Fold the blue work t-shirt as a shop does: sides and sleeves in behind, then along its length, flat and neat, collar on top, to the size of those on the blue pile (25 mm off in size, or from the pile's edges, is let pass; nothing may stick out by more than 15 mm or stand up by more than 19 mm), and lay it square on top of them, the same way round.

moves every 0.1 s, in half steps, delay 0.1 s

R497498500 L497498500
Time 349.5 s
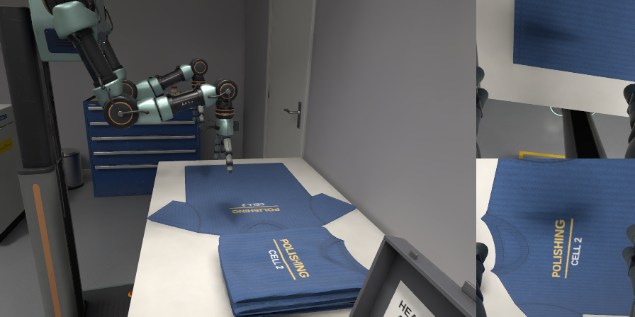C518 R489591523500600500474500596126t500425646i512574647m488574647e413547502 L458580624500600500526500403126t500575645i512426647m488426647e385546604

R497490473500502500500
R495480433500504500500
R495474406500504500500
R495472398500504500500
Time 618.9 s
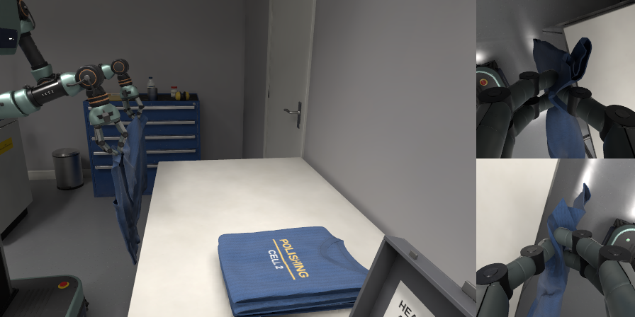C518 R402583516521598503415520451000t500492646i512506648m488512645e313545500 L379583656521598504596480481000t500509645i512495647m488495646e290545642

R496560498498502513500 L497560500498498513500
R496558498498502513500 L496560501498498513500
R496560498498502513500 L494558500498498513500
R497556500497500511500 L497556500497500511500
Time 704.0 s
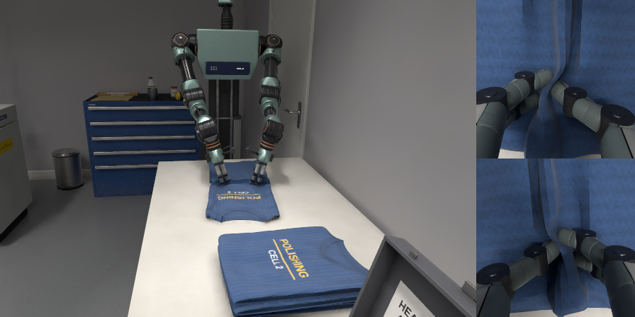C518 R488636592532595497506495400002t500496644i512509648m488522644e448561668 L519636593469595493495506600002t500504644i512491648m488479644e538556674

hold
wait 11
R498498504 L501498504
R498496504 L501496504
hold
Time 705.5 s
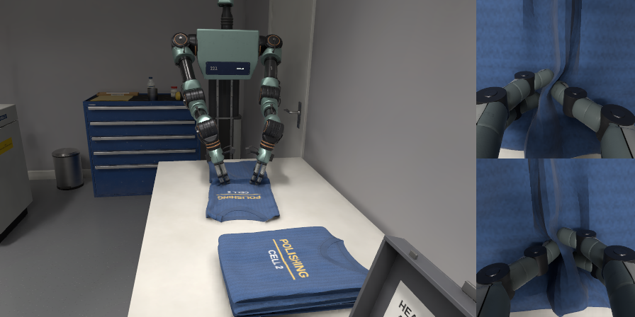C518 R488636592532595497506495400002t500496644i512509648m488522644e448561668 L519636594469595493494506600002t500504644i512491648m488480644e538557674

hold
R499498501
hold
L500496503
R499496501
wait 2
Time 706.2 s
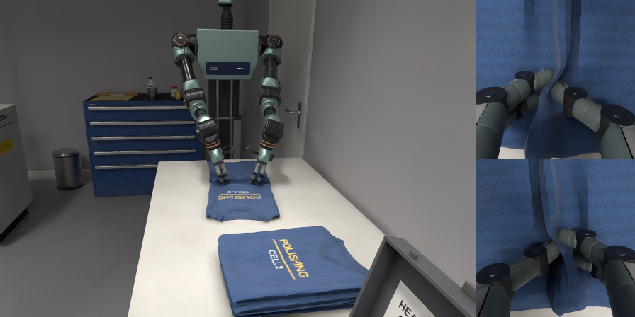C518 R488635592532595497506495400002t500496644i512509648m488521644e448561668 L519636594469595493494505600001t500504644i512491648m488480644e538557674

L500496503
R500496503
R500494503 L500496503
R500494503 L500494503i500528486
R499492501 L500492503t500475484
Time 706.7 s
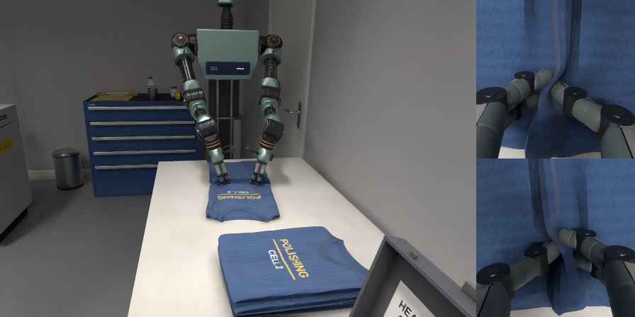C518 R488635592532595497506495400002t500496644i512509648m488521644e448561669 L519635594469595493494505600001t500504644i512491648m488480644e538557674

R500490503 L500488503
R498486504 L500484503t500475484
R498482504 L501482504
R499478501 L501478504
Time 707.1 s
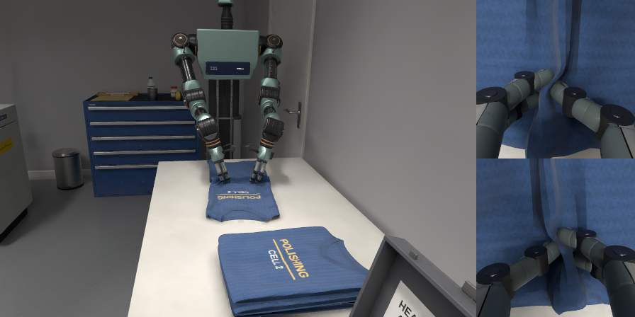C518 R488633592532595497506495400002t500496644i512509648m488521644e448562669 L519633594469595493494505600001t500503644i512490648m488481644e537558675

R499476501 L500476503m500511496
R500474503 L501474501
R500470503 L501472501
R500472503 L500472503
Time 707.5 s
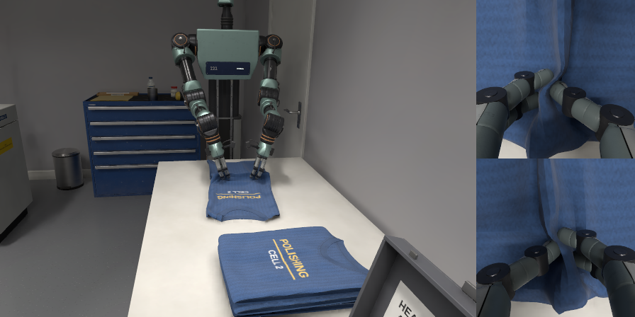C518 R488629592532595497506495400002t500496644i512510648m488521644e449562670 L519629594469595493495505600000t500503644i512490648m488481644e537559677

R500476503 L500474503
R499480501 L500480503
R499486501 L500488503
L500494503
